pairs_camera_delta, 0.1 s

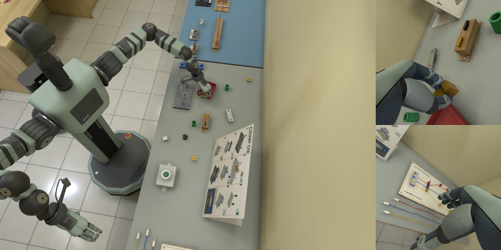R -335 331 794, 1 45 89, 83 49 -26, 81, tips 13 -10 103, 18 89 104, 3 90 105, -11 90 102. L 92 -177 1396, 1 45 89, -78 -55 29, 11, tips 13 -27 104, 19 -50 106, 6 -51 105, -8 -36 47. Base. Camera 1241, -1 -45 -89

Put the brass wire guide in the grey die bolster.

R: position x=+0 y=+0 z=+0 | L: position x=-45 y=-10 z=+8 rotation rx=-0.1 ry=-4.1 rz=-8.0 grip=-11 thumb thumb_x=+2 thumb_y=-14 thumb_z=-5 index index_x=-1 index_y=+7 index_z=-3 middle middle_x=-1 middle_y=+7 middle_z=-3 ring ring_x=+0 ring_y=+0 ring_z=+0 | base forward=+0 left=+0 turn_left=+0.0
